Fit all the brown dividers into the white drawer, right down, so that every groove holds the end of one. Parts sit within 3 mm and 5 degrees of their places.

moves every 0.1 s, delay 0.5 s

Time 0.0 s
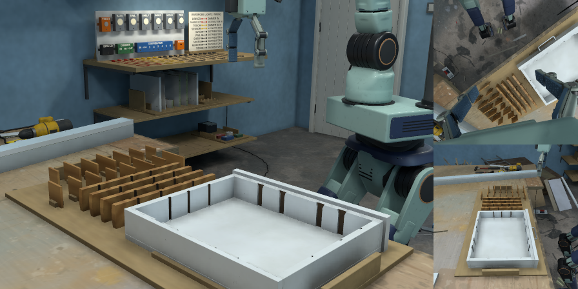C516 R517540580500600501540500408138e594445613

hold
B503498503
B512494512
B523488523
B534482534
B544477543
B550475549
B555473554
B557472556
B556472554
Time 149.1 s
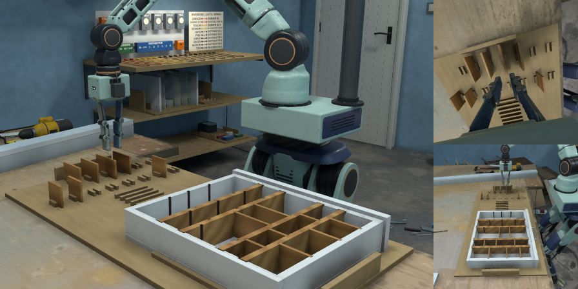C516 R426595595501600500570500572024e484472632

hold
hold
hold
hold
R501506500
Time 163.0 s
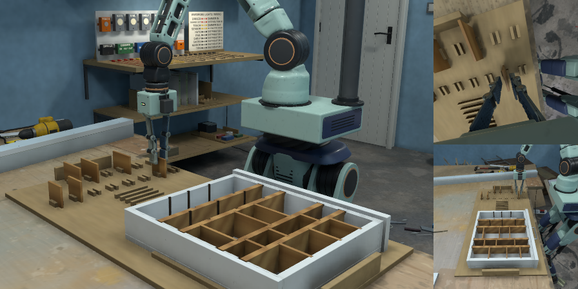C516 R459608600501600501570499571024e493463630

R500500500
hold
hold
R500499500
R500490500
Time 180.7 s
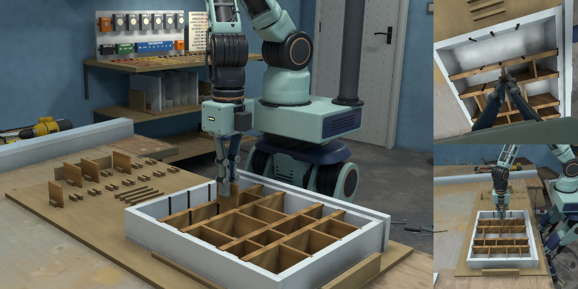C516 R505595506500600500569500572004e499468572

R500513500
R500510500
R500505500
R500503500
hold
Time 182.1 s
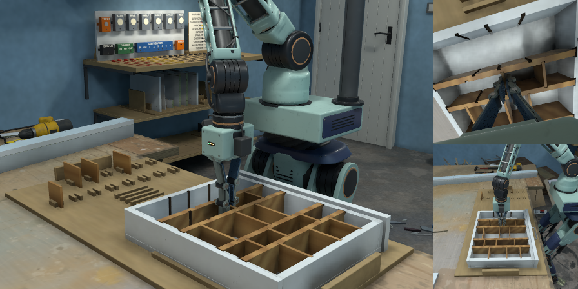C516 R505608506500600500569500572004e496475566

hold
hold
hold
hold
R500497500
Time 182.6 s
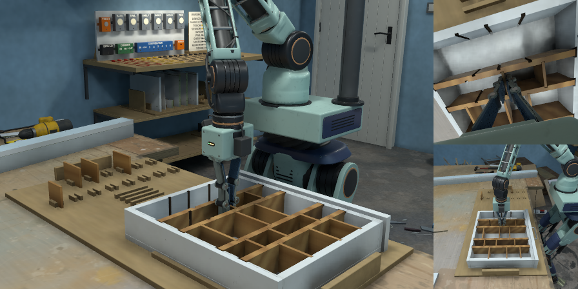C516 R505608506500600501569500572016e496475566

R500490500
R498481501
R495471502
R486470505
R472478511
R457490517
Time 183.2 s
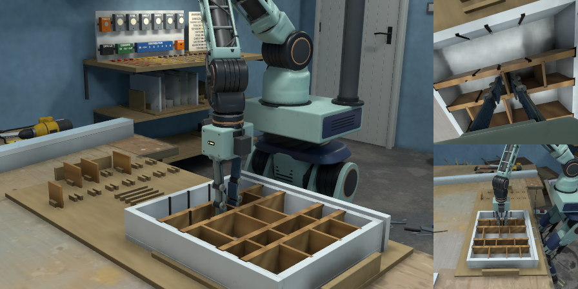C516 R505607506500600501569500572024e496474566

R446497520
R441500522
R437500524
R437500524e478511523
R438500524e478513522
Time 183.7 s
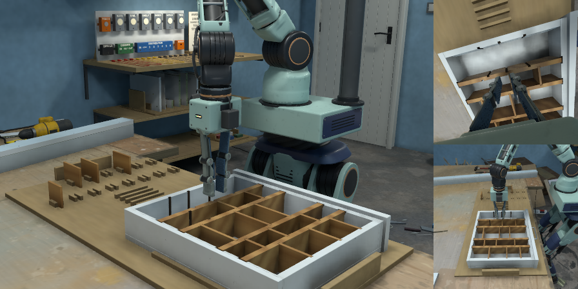C516 R493594510500600500569500572024e495468578

R438501524500501501500e480515519
R438501524
R438500524
R437500524
R439501524
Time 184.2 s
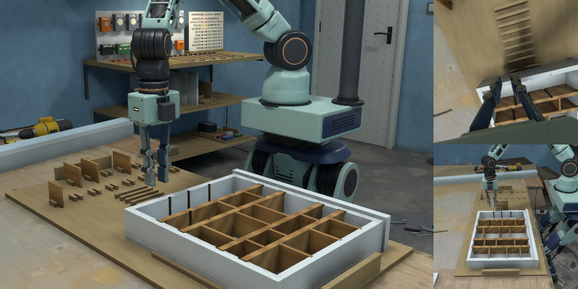C516 R460594523501600501569499572024e483473590

R441501523
R444503522
R453508518
R464512513
R478513507
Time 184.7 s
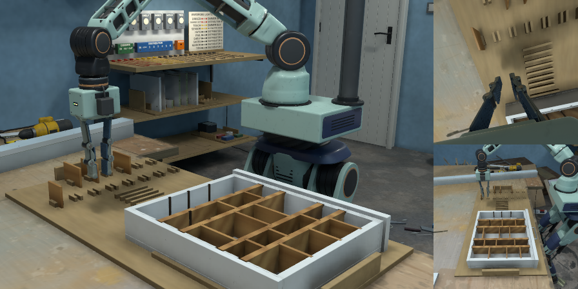C516 R429594534501600501570499572024e474482597

R490510503
R497506501
R500503500
R500502499
R500501499
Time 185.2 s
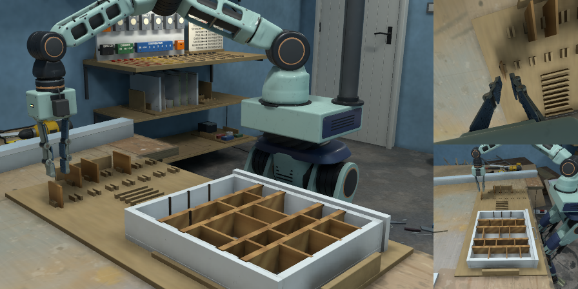C516 R403598544501600501570499572024e465498598

hold
hold
hold
R500506500e498505502
R500513500500501500500e497508502
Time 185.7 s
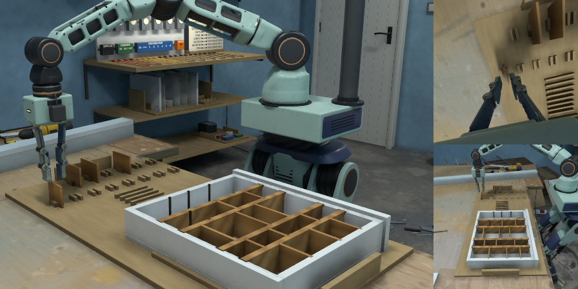C516 R402600544500600501570499572024e465499598

R501518500
R501519500
R501517500
R500512500
R500507500
R500503500500500500476
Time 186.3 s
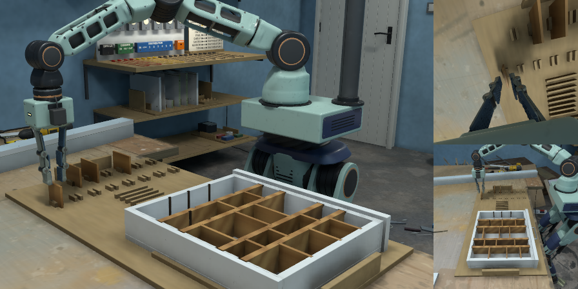C516 R402604544500600501570499571024e464502598

hold
hold
hold
R500500500
hold
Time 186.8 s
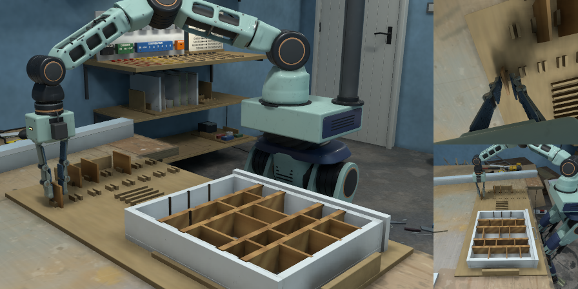C516 R403611544500600501570499571024e463505597

R500498500
R500490500
R500479500
R500465500
R502455498
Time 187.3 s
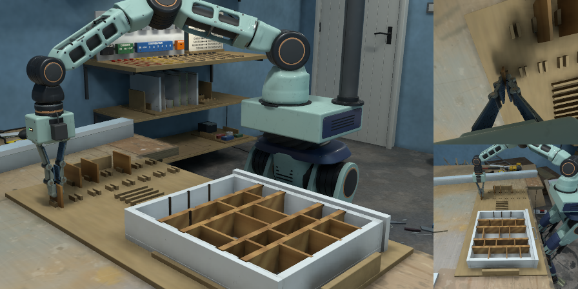C516 R403611544500600501570499571004e463505597

R512456493
R523462486
R537475477e515473499
R548488471
R555496466
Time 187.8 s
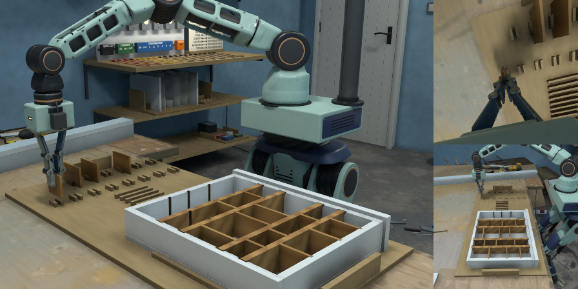C516 R403599544500600501570500571004e465497598

R558499465
R557500466
R557500466
R558500465e515490481
R558500464e515492480
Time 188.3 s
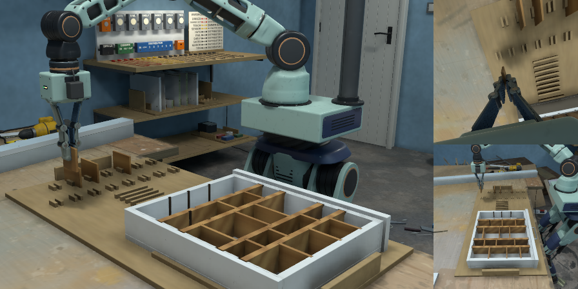C516 R421585533499600501570500571004e474482596

R557500465e516493477
R558500465e516495476
R556500467e516497476
R553500468e516499475
R545501473e513501478
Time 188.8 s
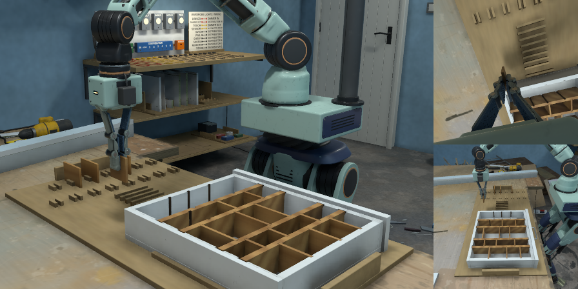C516 R453585514499600501570500571004e484475585

R534503479
R520504488
R510505494
R503504498
R500503500
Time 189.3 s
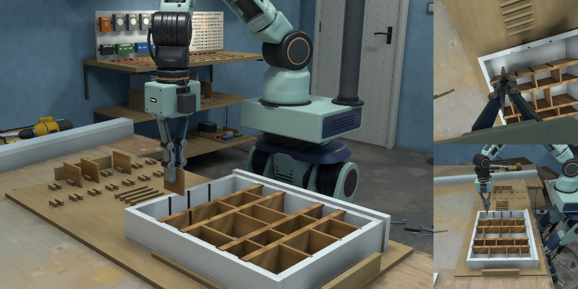C516 R483585496499600501570500571004e493474572

hold
hold
hold
hold
hold
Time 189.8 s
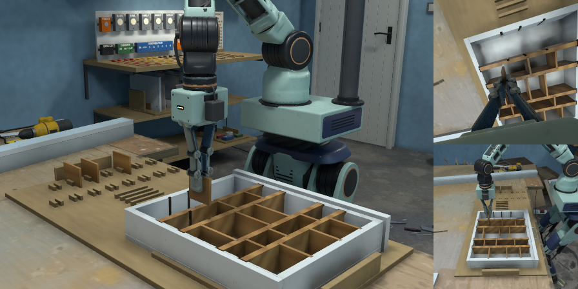C516 R491587492500600501570500571004e494475568

R500507499500499500500
R499514499500498501500
R499516500
R500511500
R501507500
R500504500
R500502501
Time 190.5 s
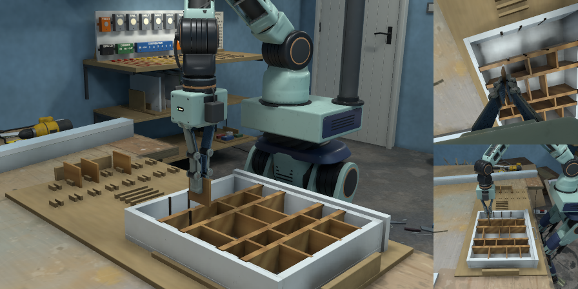C516 R491590492499600501570500572004e493476567

R501501501
R500501500
R499501499
hold
R500500501
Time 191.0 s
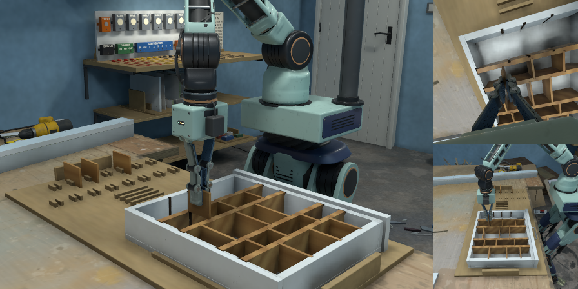C516 R491594492499600501569501572004e493478566

R500500501
R499501500
hold
R500501499
hold
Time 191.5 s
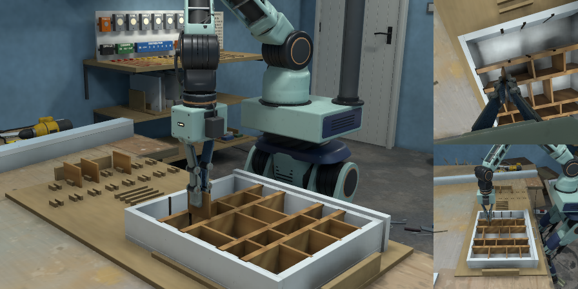C516 R491595492499600501569500572004e493478566

hold
R500500500
hold
R500501500
R500505500
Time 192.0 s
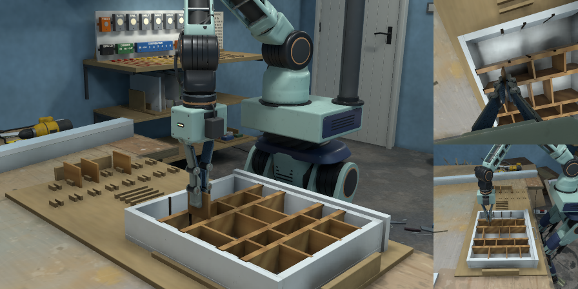C516 R491595492499600501569500572004e493478565

R500510500
R500516500
R500519500
R500519500
R500517500
R500514500
R500510499
R500505500
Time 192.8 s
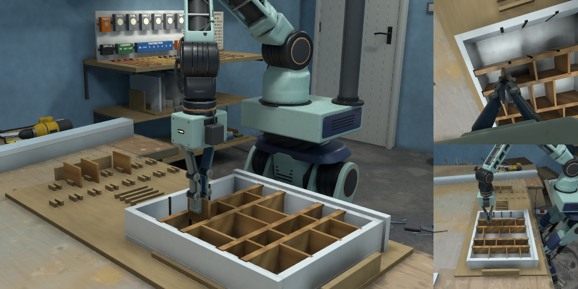C516 R491600492499600501569500572004e492481563

R500503500
R500503500
hold
hold
R500500500500500500500
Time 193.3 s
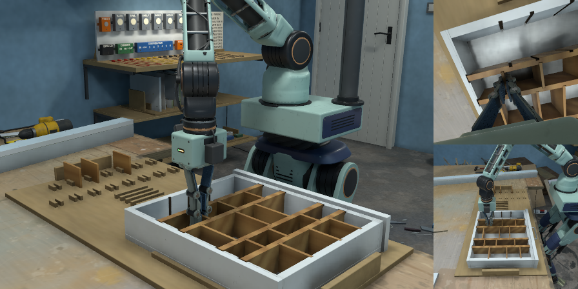C516 R491608492499600501569500572004e491484561

hold
hold
hold
R500500500500500500518
hold
hold
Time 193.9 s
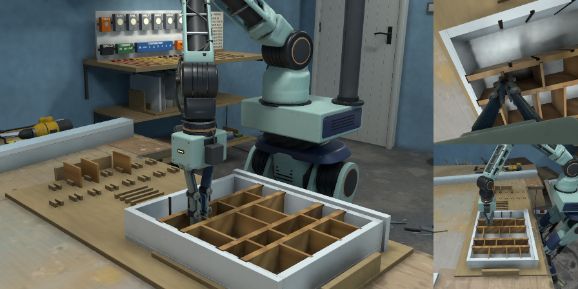C516 R491608492499600500569500572004e491484561

hold
R500498500
R500490500
R499481501
R498472504
R495470512
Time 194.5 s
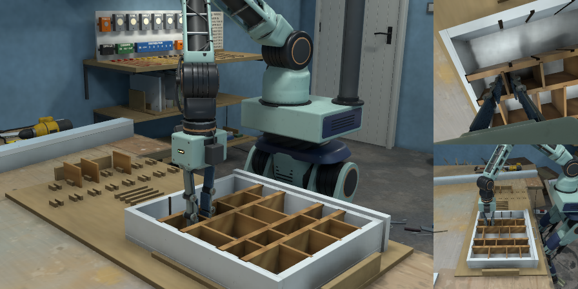C516 R491608492499600500569501572024e491484561

R488478525
R481488538
R475496548
R472499554
R472500556
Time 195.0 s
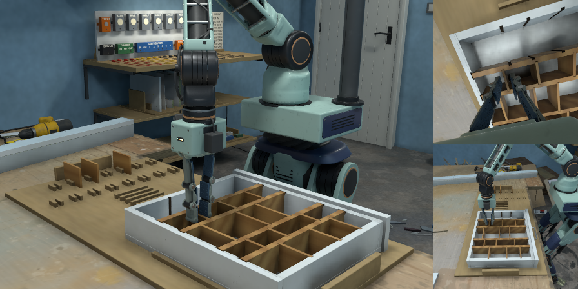C516 R490600492499600500569501572024e492480564

R472500557e495489540
R471500558
R470500559
R471500558
R472501557
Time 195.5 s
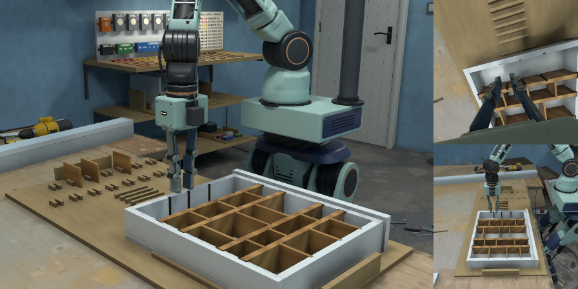C516 R478594517499600500569501572024e491467586

R470500559
R471500557
R471500558
R471500559e501503534
R471500558501501500500e501505533
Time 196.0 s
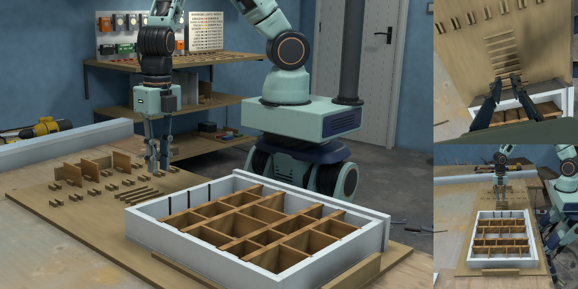C516 R462594548499600500569501572024e490463608

R470501558e501507531
R472502556e500508529
R475504552
R479508543
R484511531
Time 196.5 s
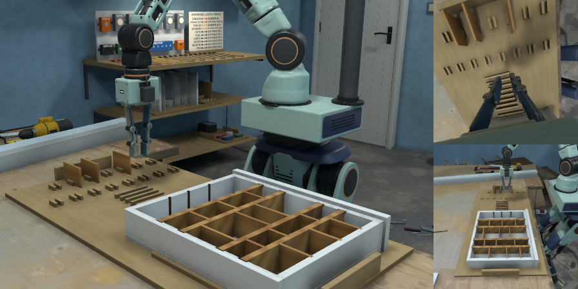C516 R446594580500600500569500572024e491463627

R491512517
R496510508
R498506502
R499503500
hold
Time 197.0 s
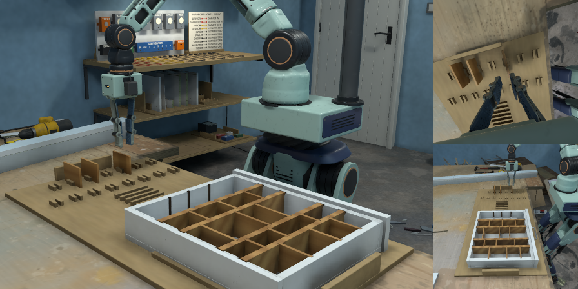C516 R433596606501600500570500572024e489469640

hold
hold
hold
hold
R500507500
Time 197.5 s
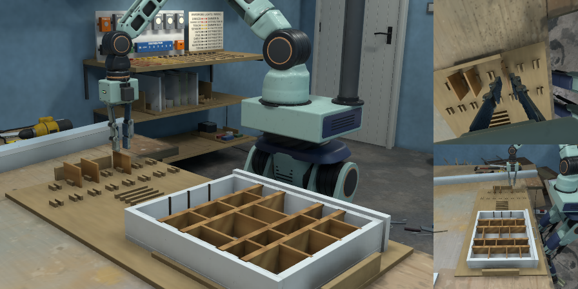C516 R431600610500600500570499572024e488471640

R500513500
R500518500
R500519500
R501517500500501500500
R500512500
R500507500
R500503500500500500476
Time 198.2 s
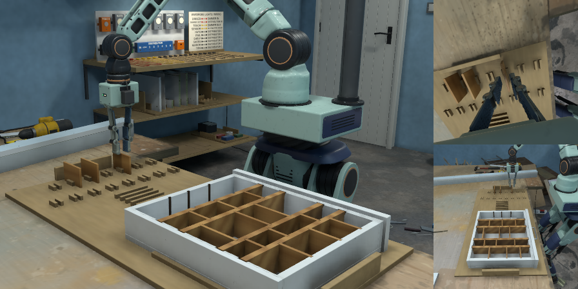C516 R431604610500600501570499572024e485473640

hold
hold
hold
hold
hold
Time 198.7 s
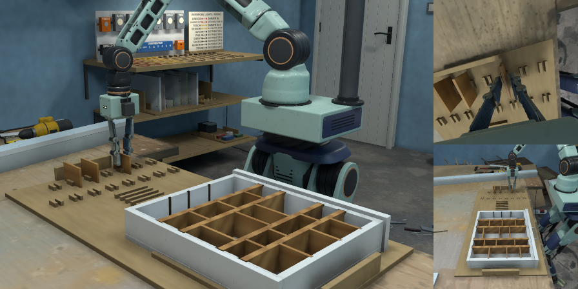C516 R431611610500600501570499571024e482476640

R500498500
R500490500
R500478500
R500465500
R502455498
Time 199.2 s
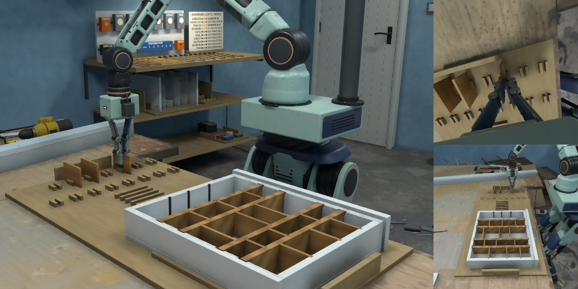C516 R431611610500600501570499571004e482476640

R510456489e525477496
R519462478e525477490
R530477465e521478482
R538490456e516481477
R544497450e513484474
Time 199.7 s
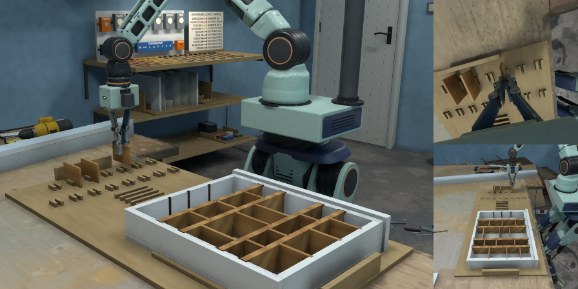C516 R431599610500600501570500571004e490469640

R546499448e512487473
R546500448e510489473
R546500448e508491473
R546500448e507494473
R546500448e505496473
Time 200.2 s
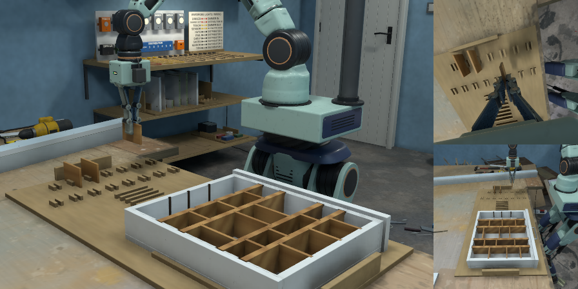C516 R446585593499600501570500571004e501457629

R546500448e503498472
R545500448e501500471
R545501448e499503470
R543500451e498505470
R536501459e497505473
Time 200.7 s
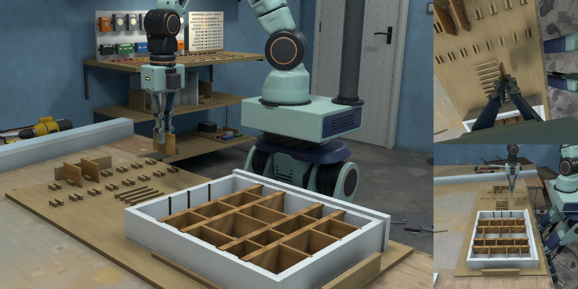C516 R471585565499600501570500571004e506452614

R529502467e496506477
R518505479
R509505488
R503504496
hold
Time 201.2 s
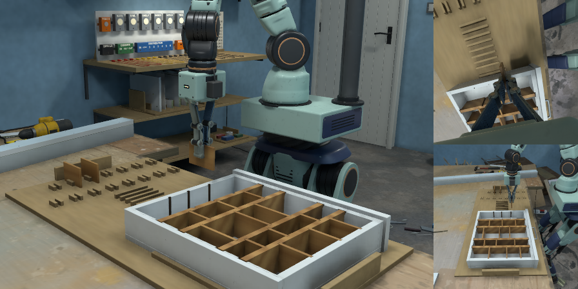C516 R495585538499600501570500571004e507453597

R500501500
hold
hold
hold
hold
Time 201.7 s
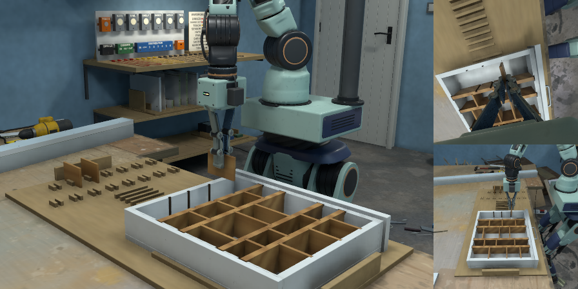C516 R502587530500600500570500571004e505455592

R500508501
R500515501
R500516500
R500511500
R500507501
R500504500
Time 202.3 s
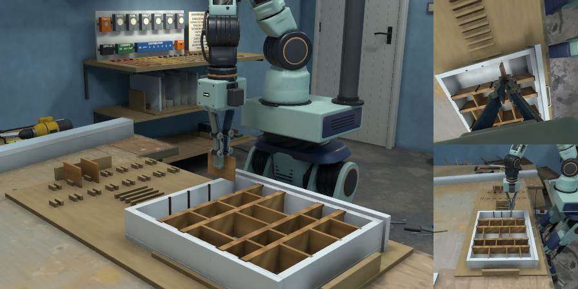C516 R502588530500600500570500571004e505456591

R500502500
R500501500
R500501500
R499501499
R499500500
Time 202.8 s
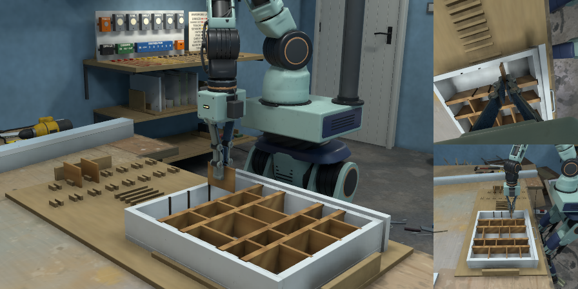C516 R502594530500600500570500571004e502458588

R500500501
hold
R499501499
R499501499501500500500
R500501500
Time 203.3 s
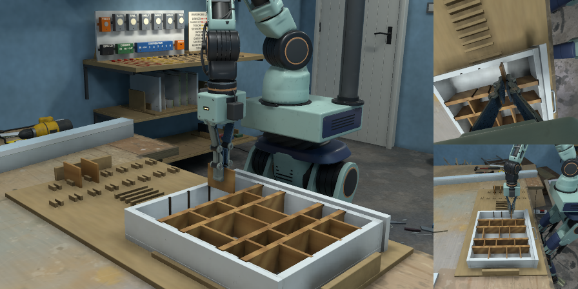C516 R502595530500600501570500571004e502459588

hold
hold
R500505500
R500511500
R500516500
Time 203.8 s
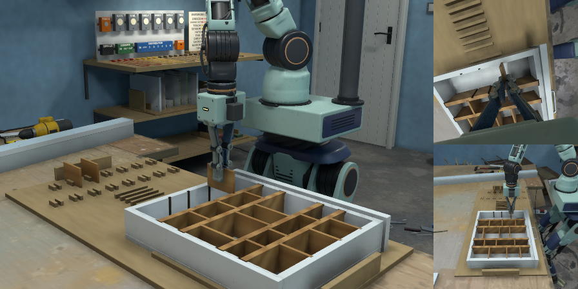C516 R502595530500600501570499571004e502459587

R500519500500500501500
R500520501
R500518500
R500513500
R500508500
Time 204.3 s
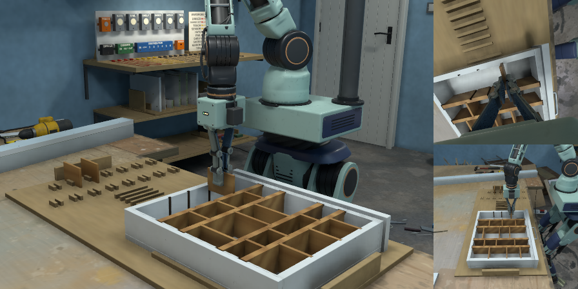C516 R502598530500600501570499571004e501460586

R500505500
R500504500
hold
R500503500
hold
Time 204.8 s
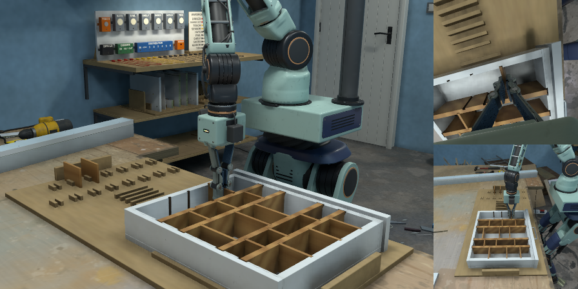C516 R502608530499600501570500571004e498465579

hold
R500500500
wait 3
R500500500500500500518
hold
hold
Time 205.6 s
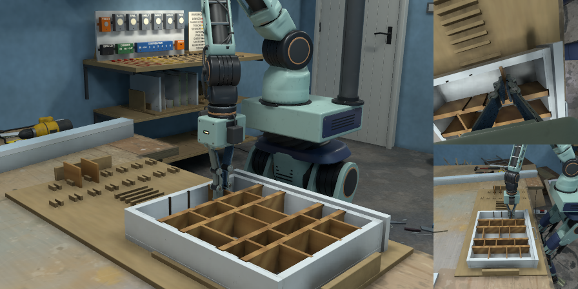C516 R502608530499600501570500571004e498465579

hold
R500497500
R500490500
R499481501
R496472503
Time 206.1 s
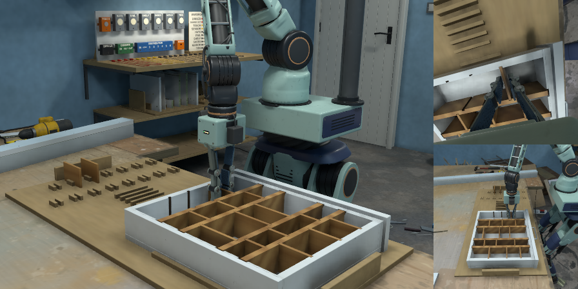C516 R502608530499600501570500571024e498465579

R488471509
R475478517
R463489525
R452496532
R448500536
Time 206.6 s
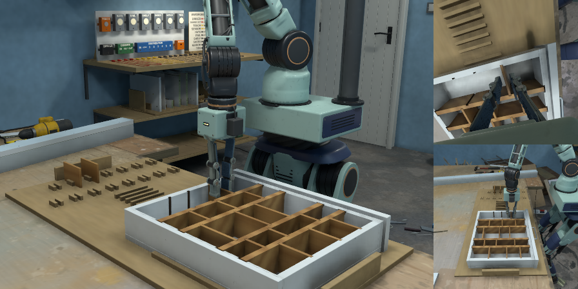C516 R501602530499600501570500571024e499462582

R446501537
R445500538
R446500537e484510530
R444500538
R445500538
